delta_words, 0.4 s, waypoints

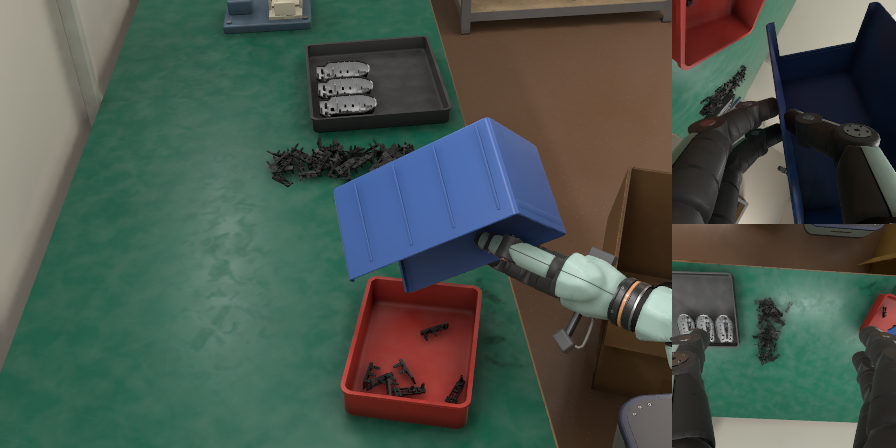R 114 473 1243, 0 100 0, 3 0 -100, 152, tips 0 -92 177, 15 90 178, -15 90 178. L 168 712 847, -75 4 66, -47 -74 -49, 0, tips 0 10 175, 15 -12 178, -15 -8 177. Camera 884, -3 62 79, 100 5 0

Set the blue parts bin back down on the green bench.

R up 1 tipaway 0 L right 1 up 5 away 26 tipnear 17 ccw 2 tipleft 5t500480489i500516494m500513494
